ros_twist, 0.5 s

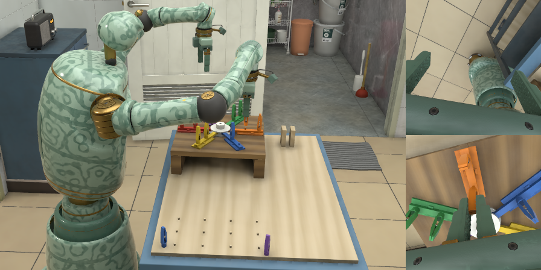R 579 -145 182, 0 0 -100, -29 -96 0, 9. L 526 298 216, -1 0 -100, 0 -100 0, 110. Base. Camera 99 -1628 864, 19 87 -44, 98 -21 1

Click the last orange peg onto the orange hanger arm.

right_twist: {linear: {x: -0.001, y: 0.000, z: -0.015}, angular: {x: 0.00, y: 0.00, z: 0.00}}
right_gripper: {position: 0.000}
left_twist: {linear: {x: 0.000, y: 0.000, z: 0.000}, angular: {x: 0.00, y: 0.00, z: 0.00}}
left_gripper: {position: 0.110}
cmd_vel: {linear: {x: 0.000, y: 0.000}, angular: {z: 0.000}}
